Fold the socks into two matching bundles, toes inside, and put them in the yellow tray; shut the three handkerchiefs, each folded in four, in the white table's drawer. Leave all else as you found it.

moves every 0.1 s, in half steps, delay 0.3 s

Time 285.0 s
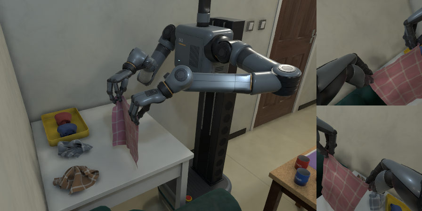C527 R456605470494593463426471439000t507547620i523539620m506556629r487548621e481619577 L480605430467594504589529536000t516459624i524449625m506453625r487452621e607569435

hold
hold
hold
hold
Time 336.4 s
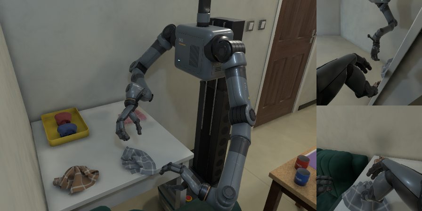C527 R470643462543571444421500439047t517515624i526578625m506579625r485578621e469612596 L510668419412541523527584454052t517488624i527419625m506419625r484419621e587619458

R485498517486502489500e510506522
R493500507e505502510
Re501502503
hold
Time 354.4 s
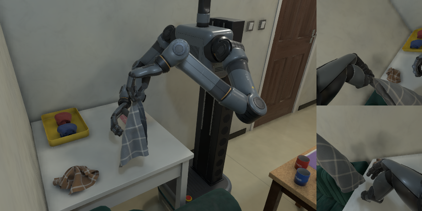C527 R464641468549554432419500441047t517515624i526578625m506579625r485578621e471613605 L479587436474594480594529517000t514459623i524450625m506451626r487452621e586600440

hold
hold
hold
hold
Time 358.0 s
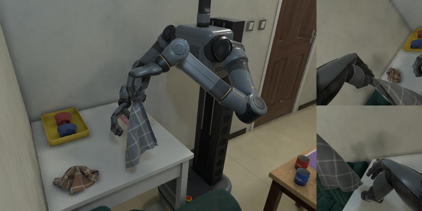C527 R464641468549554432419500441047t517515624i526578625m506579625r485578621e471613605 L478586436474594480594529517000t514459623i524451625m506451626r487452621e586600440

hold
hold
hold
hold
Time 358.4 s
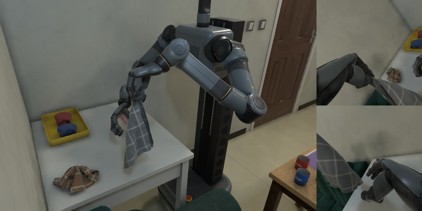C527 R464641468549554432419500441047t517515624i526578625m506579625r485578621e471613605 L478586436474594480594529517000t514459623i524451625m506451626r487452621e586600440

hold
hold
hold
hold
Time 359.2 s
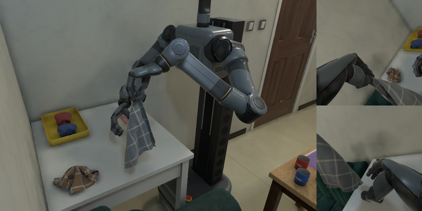C527 R464641468549554432419500441047t517515624i526578625m506579625r485578621e471613605 L478586436474594480594529517000t514459623i524451625m506451626r487452621e586600440

hold
hold
hold
hold
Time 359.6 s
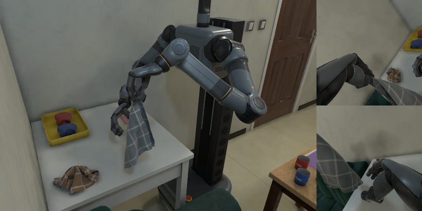C527 R464641468549554432419500441047t517515624i526578625m506579625r485578621e471613605 L478586436474594480594529517000t514459623i524451625m506451626r487452621e586600440

hold
hold
hold
hold
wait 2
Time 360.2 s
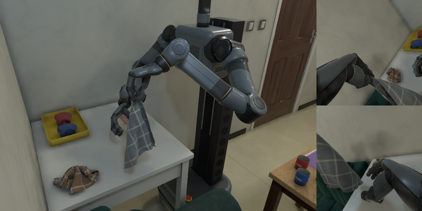C527 R464641468549554432419500441047t517515624i526578625m506579625r485578621e471613605 L478586436474594480594529517000t514459623i524451625m506451626r487452621e586600440

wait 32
L497500501498494499500
L494500501493490496500
L490500501489484495500
L488500500485480493500
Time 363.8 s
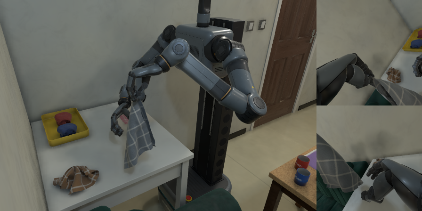C527 R464641468549554432419500441047t517515624i526578625m506579625r485578621e471613605 L478587436474594479594529517000t514459623i524451625m506451626r487452621e586600440

L488498500483478494500
L488498500483476494500
L488500500485476493500
L487500502485478493500
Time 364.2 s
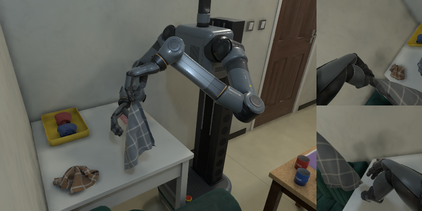C527 R464641468549554432419500441047t517515624i526578625m506579625r485578621e471613605 L477587435480593470593528525000t514459623i524450625m506451626r487452621e582597438

L487500502483478494500
L488500500483476494500
L488498500485476493500
L486498501485478493500
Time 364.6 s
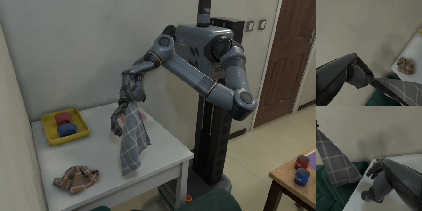C527 R464641468549554432419500441047t517515624i526578625m506579625r485578621e471613605 L474586435493589454588527539000t514458623i524450625m506451626r487452621e571592435

L486500501484478492500
L487502499485478491500
L487500499486478489500
L482498506487480490500e447470505
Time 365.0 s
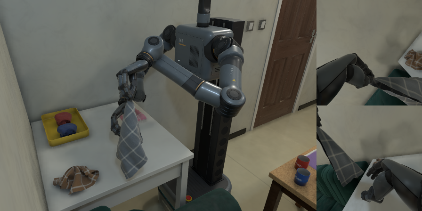C527 R464641468549554432419500441047t517515624i526578625m506579625r485578621e471613605 L472586434506582444581528551000t514458623i524450625m506451626r487452621e560590436

L470494522488492493500e462396479
L486498508493492493500e489324460
L511500483497484493500e501354475
L512502481499482494500e493424496
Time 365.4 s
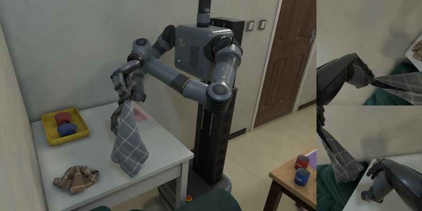C527 R464641468549554432419500441047t517515624i526578625m506579625r485578621e471613605 L469586434520576438576528559000t514458623i524450625m506451626r487452621e551586437

L496502495495486492500e476436509
L486502501492484490500e460410522
L484500499490480489500e449400537
L487498499488478488500e446414546
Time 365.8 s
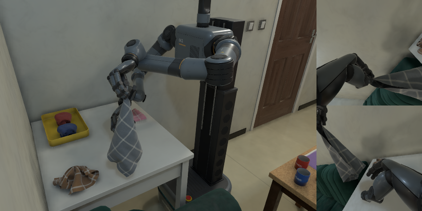C527 R464641468549554432419500441047t517515624i526578625m506579625r485578621e471614605 L469586433530571436571528565000t514458623i524450625m506451626r487452621e549558432

L487498499488476488500e444430552
L488500497488476488500e444446557
L488500497490480489500e451462552
L489500498491486492500e467478538
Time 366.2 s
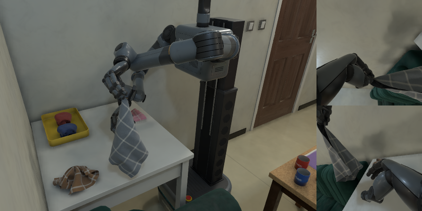C527 R464641468549554432419500441047t517515624i526578625m506579625r485578621e471613604 L466586433545562436564527572000t514458623i524450625m506451626r487452621e538539439

L496498500493492496500e480488525
L500498500
hold
hold
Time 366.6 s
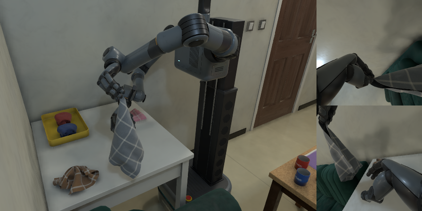C527 R464641468549554432419500441047t517515624i526578625m506579625r485578621e471613605 L464586432560552440554529579000t514458623i524450625m506451626r487452621e527530452

hold
hold
hold
hold
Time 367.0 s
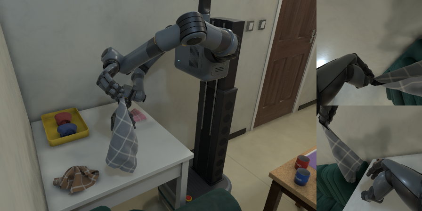C527 R464641468549554432419500441047t517515624i526578625m506579625r485578621e471613605 L464586432560552440553530579000t514458623i524450625m506451626r487452621e527530452

hold
hold
hold
L500500500
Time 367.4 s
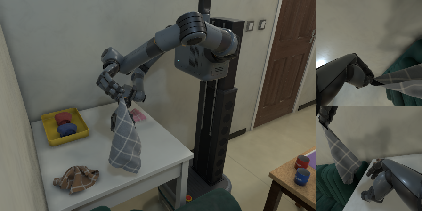C527 R464641468549554432419500441047t517515624i526578625m506579625r485578621e471613605 L464586432560552440553530579000t514458623i524450625m506451626r487452621e527530452

hold
hold
hold
hold
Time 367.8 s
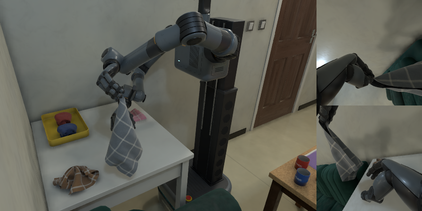C527 R464641468549554432419500441047t517515624i526578625m506579625r485578621e471613605 L464586432560552440553530579000t514458623i524450625m506451626r487452621e527530452

hold
hold
hold
hold
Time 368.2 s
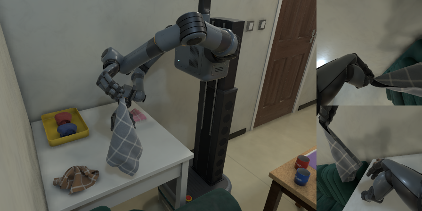C527 R464641468549554432419500441047t517515624i526578625m506579625r485578621e471613605 L464586432560552440553530579000t514458623i524450625m506451626r487452621e527530452

hold
hold
hold
hold
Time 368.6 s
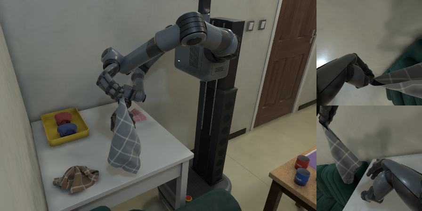C527 R464641468549554432419500441047t517515624i526578625m506579625r485578621e471613605 L464586432560552440553530579000t514458623i524450625m506451626r487452621e527530452

hold
hold
hold
hold
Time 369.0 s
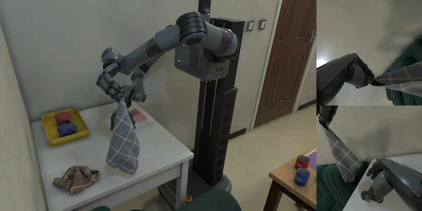C527 R464641468549554432419500441047t517515624i526578625m506579625r485578621e471613605 L464586432560552440553530579000t514458623i524450625m506451626r487452621e527530452

hold
hold
hold
hold
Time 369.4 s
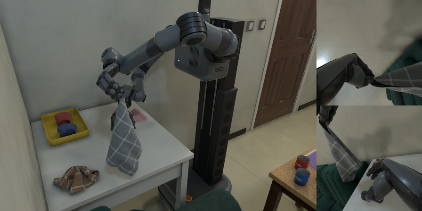C527 R464641468549554432419500441047t517515624i526578625m506579625r485578621e471613605 L464586432560552440553530579000t514458623i524450625m506451626r487452621e527530452

hold
hold
hold
hold
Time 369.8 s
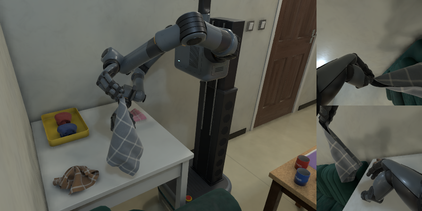C527 R464641468549554432419500441047t517515624i526578625m506579625r485578621e471613605 L464586432560552440553530579000t514458623i524450625m506451626r487452621e527530452

hold
hold
hold
hold
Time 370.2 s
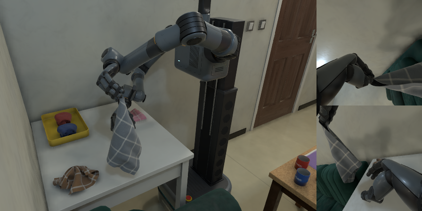C527 R464641468549554432419500441047t517515624i526578625m506579625r485578621e471613605 L464586432560552440553530579000t514458623i524450625m506451626r487452621e527530452

hold
hold
hold
hold
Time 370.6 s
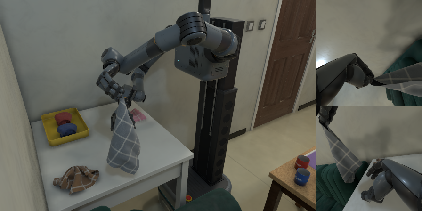C527 R464641468549554432419500441047t517515624i526578625m506579625r485578621e471613605 L464586432560552440553530579000t514458623i524450625m506451626r487452621e527530452

hold
hold
hold
hold
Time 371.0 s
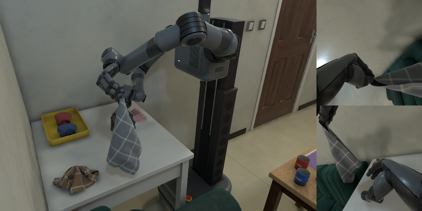C527 R464641468549554432419500441047t517515624i526578625m506579625r485578621e471613605 L464586432560552440553530579000t514458623i524450625m506451626r487452621e527530452

hold
hold
hold
R495494497497500498500t500503500i500498500m500498500r500498500
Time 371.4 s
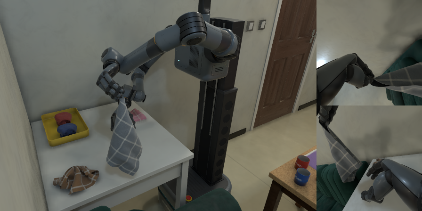C527 R464641468549554432419500441047t517515624i526578625m506579625r485578621e471613605 L464586432560552440553530579000t514458623i524450625m506451626r487452621e527530452

R486488492494498494500t500505500m500499500
R481482486489498491500t501512498i500494499m500497499
R477478481486500489500t500503500i500498500m500499500
R475476475484500488500t500498500i500501500m500499500
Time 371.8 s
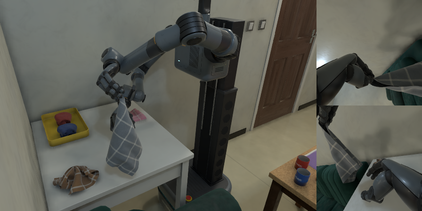C527 R463640468550552431419500441045t517516624i526577625m506578625r485578621e471613604 L464586432560552440553530579000t514458623i524450625m506451626r487452621e527530452

R479476473482498487500i500502500
R483480471481498486500i500501500
R486482470479500485500
R494488468477500484500
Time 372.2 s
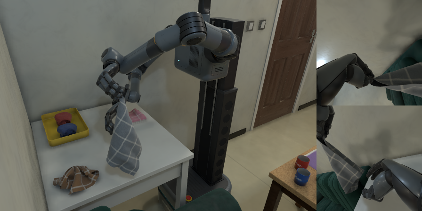C527 R457634462556538426420500440040t517519623i526576625m506576625r485577621e467610600 L464586432560552440553530579000t514458623i524450625m506451626r487452621e527530452

R504496467479498485500
R515500465487500490500
R520502463
R524506465500500500500
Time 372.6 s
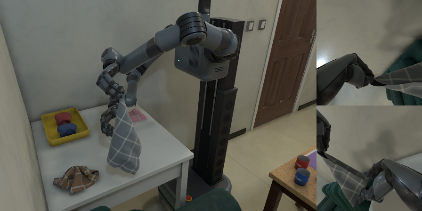C527 R456631456559521422421500439041t517518623i526575624m506576625r485577621e467611595 L464586432560552440553530579000t514458623i524450625m506451626r487452621e527530452

R526508469
R522508476
R517506484
R509502494
